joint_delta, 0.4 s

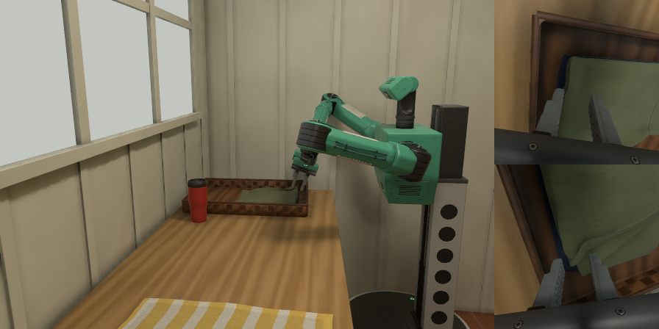R joints 124 39 -121 128 -93 66 -4, 499 -155 118, 32 0 -95, 95 0 32, 30. L joints 109 23 -103 120 84 -79 7, 494 28 116, 31 0 -95, 95 -1 31, 30. Torso joints 516. Base. Camera 430 1745 585, 16 -96 -21, -99 -16 -1

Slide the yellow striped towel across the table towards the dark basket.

R527476554458646548444500 L535537537490616473438500 T499 B500500500
